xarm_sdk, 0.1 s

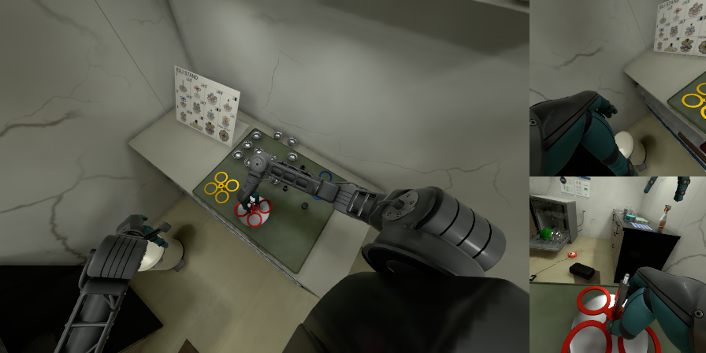R 398 -192 905, -36 11 -93, 31 95 -1, 13, tips 16 25 124, 16 60 126, 6 45 62, -10 43 56. L 527 102 1107, 0 0 -100, -100 0 0, 96, tips 15 12 123, 21 -106 124, 4 -106 125, -13 -107 122. Base. Camera 201 -48 1673, 29 -35 -89, -76 -65 0
right.set_servo_cartesian([397.7, -191.7, 904.5, -179.6, -21.9, 161.7])
right.set_gripper_position(116)
right.move_thumb(15.9, 24.7, 124.1)
right.move_index(15.8, 60.1, 125.6)
right.move_middle(6.4, 45.5, 62.3)
right.move_ring(-10.0, 42.6, 55.8)
left.set_servo_cartesian([526.5, 102.4, 1106.8, 180.0, 0.0, -90.0])
left.set_gripper_position(850)
left.move_thumb(15.0, 12.0, 123.1)
left.move_index(21.1, -105.6, 124.2)
left.move_middle(4.0, -106.2, 125.3)
left.move_ring(-12.6, -106.9, 121.5)
base.move(0.0, 0.0, 0.0)

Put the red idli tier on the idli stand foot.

right.set_servo_cartesian([397.7, -191.7, 900.5, -179.5, -21.8, 161.6])
right.set_gripper_position(99)
right.move_thumb(15.9, 23.6, 124.1)
right.move_index(15.8, 61.1, 125.6)
right.move_middle(6.3, 45.5, 62.2)
right.move_ring(-9.9, 42.2, 55.9)
left.set_servo_cartesian([526.6, 102.2, 1106.8, 180.0, 0.0, -90.0])
base.move(-0.2, 0.0, 0.0)
